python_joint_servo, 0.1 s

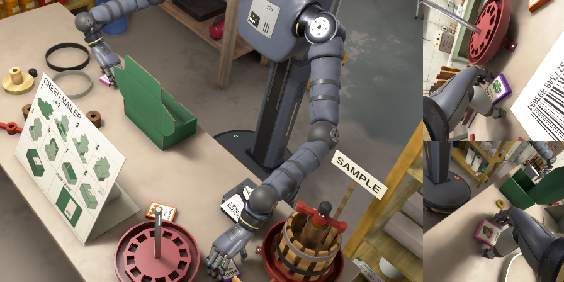R joints 48 45 -45 62 96 -93 -98, 526 -335 16, -1 0 -100, -26 97 0, 79, tips 14 0 125, 21 93 125, 4 94 126, -13 94 122, -28 96 107. L joints 39 42 -18 56 43 -51 -29, 658 538 16, 7 33 -94, -98 22 0, 83, tips 15 2 124, 21 -96 125, 4 -96 125, -13 -96 122, -27 -93 108. Torso joints 688. Base. Camera 1146 917 1140, -47 -50 -73, -79 61 10
right.servo_j([0.842, 0.791, -0.793, 1.086, 1.684, -1.623, -1.714])
right.gripper.move(0.079)
right.move_thumb(0.014, 0.000, 0.125)
right.move_index(0.021, 0.093, 0.125)
right.move_middle(0.004, 0.094, 0.126)
right.move_ring(-0.013, 0.094, 0.122)
right.move_little(-0.028, 0.096, 0.107)
left.servo_j([0.679, 0.732, -0.317, 0.980, 0.744, -0.888, -0.508])
left.gripper.move(0.083)
left.move_thumb(0.015, 0.002, 0.124)
left.move_index(0.021, -0.096, 0.125)
left.move_middle(0.004, -0.096, 0.125)
left.move_ring(-0.013, -0.096, 0.122)
left.move_little(-0.027, -0.093, 0.108)
torso.move(0.688)
base.move(0.000, 0.000, 0.000)

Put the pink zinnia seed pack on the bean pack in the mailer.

right.servo_j([0.844, 0.788, -0.794, 1.084, 1.682, -1.623, -1.713])
right.move_ring(-0.013, 0.095, 0.122)
left.servo_j([0.685, 0.728, -0.321, 0.965, 0.743, -0.886, -0.514])
left.move_thumb(0.015, 0.001, 0.124)
left.move_little(-0.028, -0.097, 0.106)
